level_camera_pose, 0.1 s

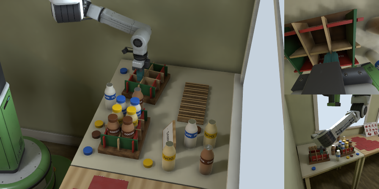R -12 1154 1567, 0 100 0, -36 0 -93, 5. Base. Camera 2029, 0 63 78, 100 0 0
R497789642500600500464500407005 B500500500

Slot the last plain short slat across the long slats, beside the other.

R497789641500600500464500407018
